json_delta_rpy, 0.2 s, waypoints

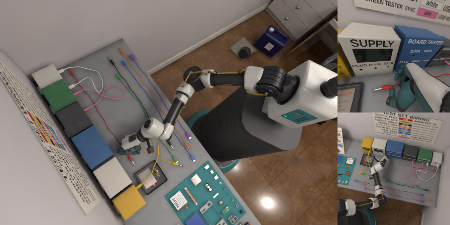R 463 -570 30, 37 20 -91, 46 -89 0, 13, tips 17 27 107, 18 67 108, 7 43 74, -10 40 66, -22 39 59. Base. Camera 571 -529 1118, -34 4 -94, -39 90 18

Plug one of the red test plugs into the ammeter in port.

{"arm": {"position": {"x": -4.7, "y": -3.5, "z": -3.4}, "rotation": {"roll": -0.4, "pitch": -0.3, "yaw": 1.8}, "thumb": {"thumb_x": 0.0, "thumb_y": 0.4, "thumb_z": 0.0}, "middle": {"middle_x": 0.0, "middle_y": 0.0, "middle_z": 0.1}, "ring": {"ring_x": -0.1, "ring_y": 0.3, "ring_z": -0.5}, "little": {"little_x": 0.4, "little_y": 0.5, "little_z": -0.3}}, "base": {"forward": 0.1, "left": -0.1, "turn_left": 0.0}}
